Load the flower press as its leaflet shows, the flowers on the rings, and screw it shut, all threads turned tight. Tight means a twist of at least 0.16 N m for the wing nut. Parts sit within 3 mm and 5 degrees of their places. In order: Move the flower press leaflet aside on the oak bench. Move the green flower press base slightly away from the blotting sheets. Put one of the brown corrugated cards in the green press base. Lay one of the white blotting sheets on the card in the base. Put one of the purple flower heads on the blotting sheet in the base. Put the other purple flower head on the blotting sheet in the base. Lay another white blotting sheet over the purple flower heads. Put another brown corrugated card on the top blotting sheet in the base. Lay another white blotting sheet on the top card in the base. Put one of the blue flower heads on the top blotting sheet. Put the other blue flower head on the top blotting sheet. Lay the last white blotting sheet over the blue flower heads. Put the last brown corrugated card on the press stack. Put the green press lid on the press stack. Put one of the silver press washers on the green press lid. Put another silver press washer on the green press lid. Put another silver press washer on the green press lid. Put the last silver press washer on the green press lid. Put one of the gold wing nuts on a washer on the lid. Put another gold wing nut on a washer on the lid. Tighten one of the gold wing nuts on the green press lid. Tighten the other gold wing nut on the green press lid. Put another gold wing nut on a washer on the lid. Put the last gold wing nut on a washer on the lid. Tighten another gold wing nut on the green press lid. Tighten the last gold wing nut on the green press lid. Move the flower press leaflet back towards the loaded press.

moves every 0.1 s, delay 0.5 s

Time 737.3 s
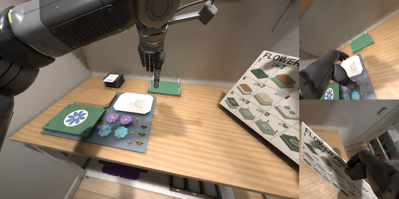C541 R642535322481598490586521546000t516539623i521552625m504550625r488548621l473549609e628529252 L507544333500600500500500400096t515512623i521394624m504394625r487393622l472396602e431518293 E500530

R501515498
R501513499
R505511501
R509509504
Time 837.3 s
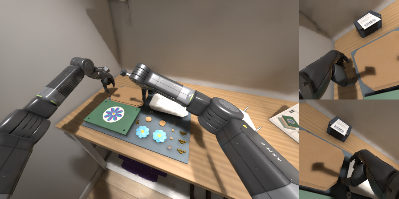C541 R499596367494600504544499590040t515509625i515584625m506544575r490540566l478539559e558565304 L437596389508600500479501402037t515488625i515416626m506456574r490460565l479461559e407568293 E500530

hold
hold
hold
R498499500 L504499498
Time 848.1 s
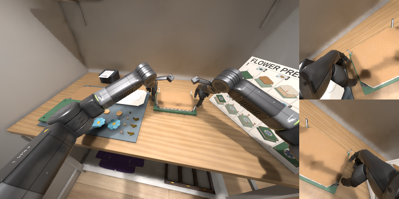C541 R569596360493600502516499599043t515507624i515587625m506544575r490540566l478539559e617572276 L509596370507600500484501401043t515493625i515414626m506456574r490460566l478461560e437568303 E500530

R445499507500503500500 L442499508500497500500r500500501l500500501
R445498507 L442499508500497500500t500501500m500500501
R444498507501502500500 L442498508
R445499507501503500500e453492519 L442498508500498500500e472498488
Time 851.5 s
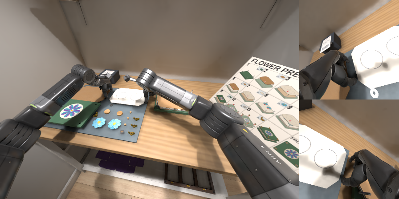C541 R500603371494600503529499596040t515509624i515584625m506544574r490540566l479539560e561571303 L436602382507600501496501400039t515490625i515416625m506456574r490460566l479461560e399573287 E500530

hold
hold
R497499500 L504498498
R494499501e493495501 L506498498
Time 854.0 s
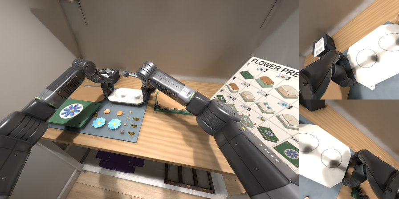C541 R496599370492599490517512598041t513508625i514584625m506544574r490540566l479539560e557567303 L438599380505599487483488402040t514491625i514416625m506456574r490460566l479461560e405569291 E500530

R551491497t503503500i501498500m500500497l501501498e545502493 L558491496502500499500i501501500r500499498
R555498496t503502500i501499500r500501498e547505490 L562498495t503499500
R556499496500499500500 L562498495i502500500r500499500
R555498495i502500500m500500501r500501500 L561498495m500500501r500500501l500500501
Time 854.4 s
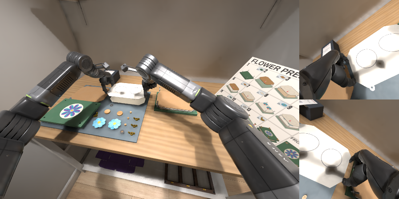C541 R499589370494600500517501598039t512509625i514582626m506544572r490540565l479539558e561563304 L442588379506600497483498401039t513490624i514418625m506456572r490460565l478461558e402566290 E500530

R555498496r500500501l500500501 L561498495
R554498496500499501500t504500500i502500500m500500502 L560498495r500500501e538494514
R555499496r500500501l500499501 L561498495500500500500t503500500m500500501l500500501e540492512
R554499496l500499501 L560498495r500500501
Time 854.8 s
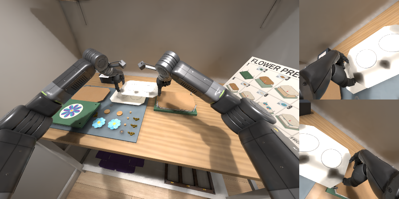C541 R519586369494600502518499598038t511510624i513582625m506544569r490541562l479540556e577564301 L462585379507600500484501401038t512490624i513417625m506456570r490459562l479461556e409565294 E500530

R553499496500498500500t503500500m500500501r500500501e534499478 L560498495
R547498497l500500501 L554498495
R540498497m500500501 L546499495m500500501
R528498497i501500500 L534499495501500499500
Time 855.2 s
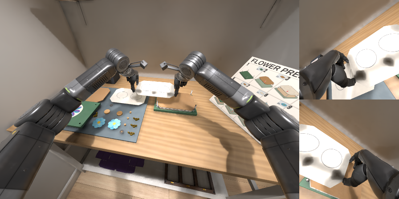C541 R541585368494600503517499598039t512510624i514583625m506544571r490541563l479540557e594566295 L483585377507600500484501401039t512490624i514416625m506456571r490460564l479461557e422564300 E500530

R517499498r500500501 L524498496
R507498499 L513498497
L507498498
R497498499
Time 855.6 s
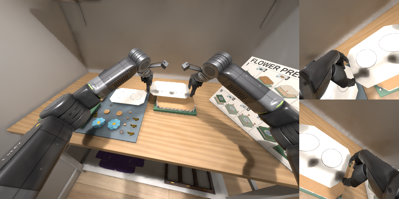C541 R561586367494600502516499599039t512509624i514583625m506544572r491541564l479539558e607566286 L504585377506600499485500401039t512490624i514416625m506456572r490460564l479461558e437561303 E500530

hold
hold
R496502492 L502502492
R495506486 L501506486
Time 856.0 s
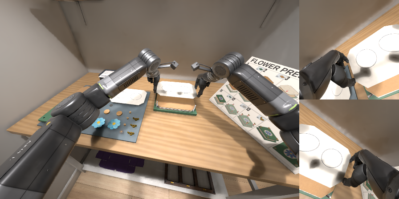C541 R569586367494600502516499599039t512509624i513584625m506544572r491541565l479539558e612567282 L512585376506600500485501401039t512490624i514416625m506456573r490460564l479461558e445560304 E500530

R494510483 L501510482
R494511484 L501510483500501499500
R495509489 L501510488
R496508494 L502508493
R496507498 L502507497
R496508499 L502508498
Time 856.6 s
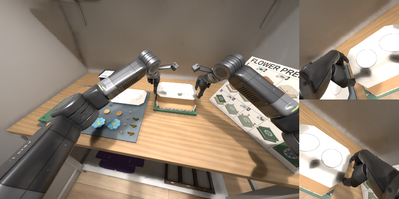C541 R569587365494600502516499599039t512509624i513584625m506544572r491541565l479539558e613567281 L512587374506600500485501401039t512490624i514416625m506456573r490460564l479461558e444562304 E500530

R496513499 L502513498
R496519499 L502518498e499508499
R496519499 L502519499
R497514499 L502514499
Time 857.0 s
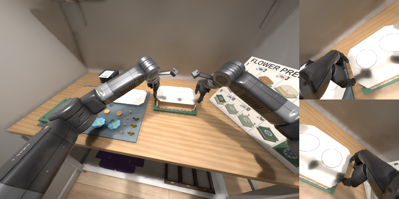C541 R568591361494600502516499599039t512509624i513584625m506544572r491541565l479539558e616570278 L511591370507600500485501401039t512490624i514416625m506456573r490460564l479461558e440565303 E500530

R500506499i502500500m500500501l500500501 L499507499t503500501i501500501r500500501l500500501
R503502498t503499500i502502500r500500501 L496502498t503502501i501498501m500500501
R504500498500500500500t503498500m500500502 L494499499t503502500r500500501l500500501
R504500498i501503500 L494499500t502502500i501498500m500500501r500500501
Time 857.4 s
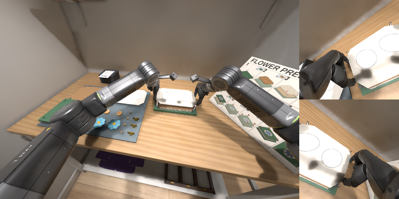C541 R568596361494600502516499599039t512509624i513584625m506544572r491541565l479539558e616572277 L511596370507600500485501401039t512490624i514416625m506456573r490460564l479461558e440568303 E500530

hold
Ri500501500
hold
hold
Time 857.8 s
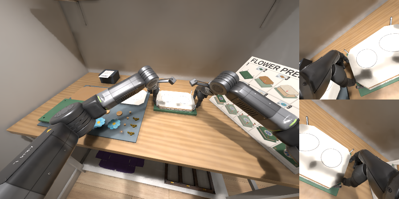C541 R569600361493600502516499599040t513509624i514584625m506544573r491541565l478539559e617574276 L511600370507600500485501401040t513491625i514416626m506456573r490460565l478461559e439570303 E500530

hold
R499498499
R498498499 L497499499
R497498499
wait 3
R499491499 L499492499
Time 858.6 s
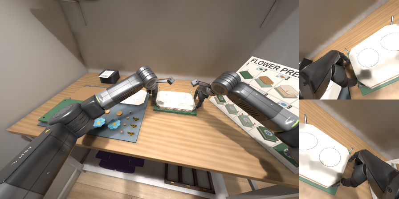C541 R570600361494600502516499599043t515507624i515587625m506544574r491541565l478539559e617574275 L510600370507600500484501401043t515493624i515414626m506456574r490460566l478461559e438570303 E500530

R499483498 L498484499
R494472497e497487506 L495472497500501500500
R488467495500499500500t500499500 L490466495
R474467492500498500500 L478467490501503500500
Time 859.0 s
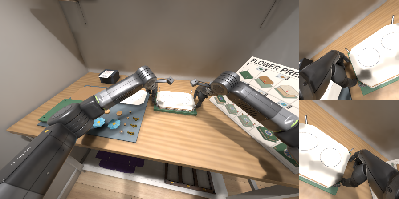C541 R570600361494600502516499599043t515507624i515587625m506544574r491541565l478539559e617574276 L509600370507600500484501401043t515493624i515414626m506456574r490460566l478461559e437570302 E500530

R461476488500496499500 L467477486501504501500
R450486485500495499500 L458487483500505501500
R446494483500495499500 L455494481500505501500e456502489
R444498482500495499500e475499521 L453498480500506501500
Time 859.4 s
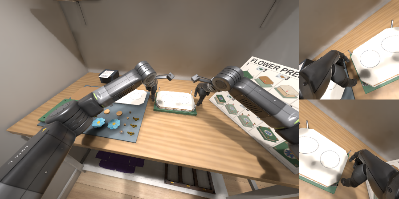C541 R569594360493600502516499599043t515507624i515587625m506544574r491541566l478539559e617572277 L508593370507600500484501401043t515493625i515414626m506456574r490460566l478461559e437568303 E500530

R443499482500495499500e472497522 L453498480500506501500
R444498482500495499500 L453498480499506501500
R444499482500495499500 L454500480499505501500
R445499482500495499500 L454499480500506501500
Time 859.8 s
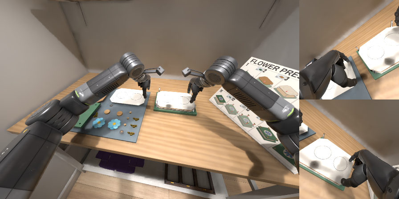C541 R554586356494600502511499599044t515507624i515587625m506544574r491541566l478539559e612568283 L496586365506600500478502402043t515493625i515414626m506456574r490460566l478461559e427565301 E500530

R445499482500495499500 L454499480500506501500
R445499482500495499500 L453499480500506501500
R444499482500495499500e457494516 L454498480500505501500
R445499482500495499500 L454499480500506501500
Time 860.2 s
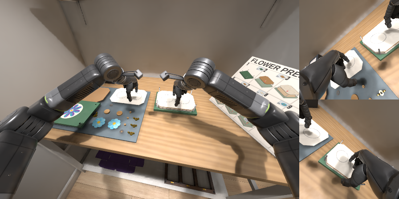C541 R532585349495600502504498600044t515507624i515587625m506544574r491541566l478539559e602567291 L477585357505600500471502404043t515493625i515414626m506456574r490460566l478461559e409567294 E500530

R445498482500494499500e458486511 L455498480500506501500
R446499482500494499500e461475509 L455499480500506501500
R446499482500495500500e460471507 L455498480500505501500
R447499482500495500500e456481504 L456499480500505501500
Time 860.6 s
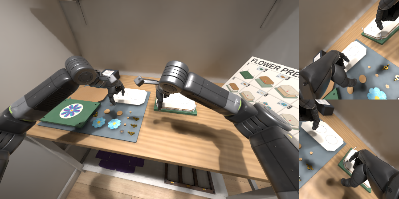C541 R510585342497600502497498600044t515507624i515587625m506544574r491541566l478539559e587567298 L459585349504600501463502407043t515493625i515414626m506456574r490460566l478461559e393569284 E500530

R447499482500495500500e452491501 L456499481500506501500
R447501483500495500500e453488498 L457498481500506501500
R450506483500495500500e458479496 L459498481500505501500
R461516487500496500500e469478495 L468498485500504501500
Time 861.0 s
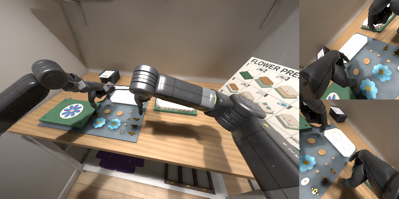C541 R488585335499600501489499599044t515507624i515587625m506544574r491541566l478539559e570561303 L441585342502600501456502410043t515493625i515414626m506456574r490460566l478461559e381568270 E500530

R476524491e480485496 L479499490
R490524496500499500500e490496498 L491499496
R497519498e495503499 L498499498
R500510499 L500498499
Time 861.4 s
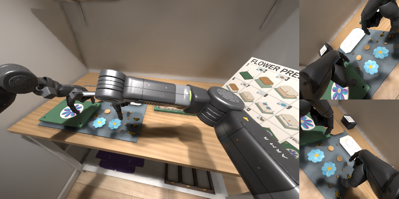C541 R467586329499600501483499599044t515507624i515587625m506544574r491541566l478539559e553555304 L424585335501600501449502414043t515493625i515414626m506456574r490460566l478461559e372566255 E500530

hold
hold
R501499499
hold
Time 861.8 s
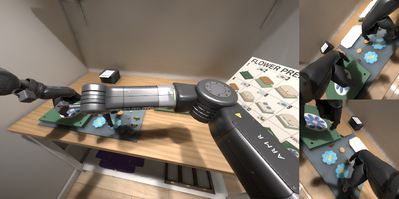C541 R458595326500600501480499598044t515507624i515587625m506544574r491541566l478539559e544548303 L416585331501600501447501415043t515493625i515414626m506456574r490460566l478461559e369564247 E500530

L501499499500501500500
hold
hold
L501498499
hold
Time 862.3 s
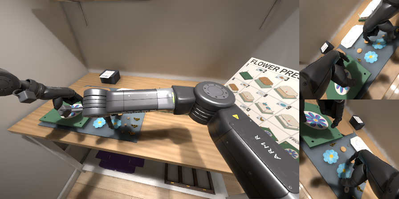C541 R458597326500600501480499598044t515507624i515587625m506544574r491541566l478539559e543550303 L416586332501600501447501415043t515493625i515414626m506456574r490460566l478461559e369564247 E500530

L502498499
R503499499 L503498499
L503498499
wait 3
R501503499
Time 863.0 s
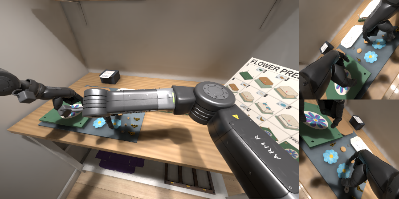C541 R458597326500600501480499598044t515507624i515587625m506544574r491541566l478539559e543550303 L416586331501600501446501416043t515493625i515414626m506456574r490460566l478461559e369564247 E500530

R502508499500499500500
R502513499500498500500
R502513500
R502512500
R502510499
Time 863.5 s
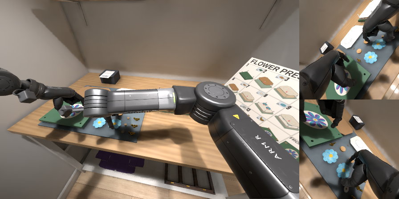C541 R458597326500600501480499598044t515507624i515587625m506544574r491541566l478539559e544550303 L416585331501600501446501416043t515493625i515414626m506456574r490460566l478461559e369564247 E500530

R501506499
hold
hold
Rt500503500i500496500
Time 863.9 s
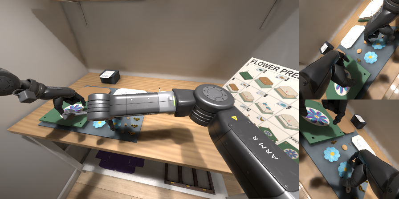C541 R459602326500600501478500598044t515507624i515587625m506544574r491541566l478539559e544552303 L416585331501600501446501416043t515493625i515414626m506456574r490460566l478461559e369564247 E500530

Rt500506500i500494500
Ri500494500
Rt499500500i500499500
Rt500504500i500495500m500500499
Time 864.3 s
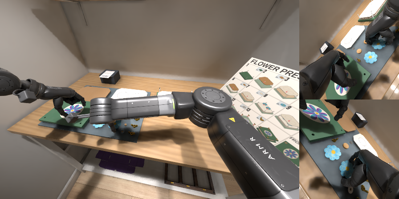C541 R459605326500600501478499598044t515507624i515587625m506544574r491541566l478539559e545554303 L416585331501600501446501416043t515493625i515414626m506456574r490460566l478461559e369564247 E500530

Rt500508500i500492500m500500497r499500497l501500497
R501498499t501508500
R501494499t501508500m500500497r500500497
R501488499i501493500m500500497r500500497l500500498
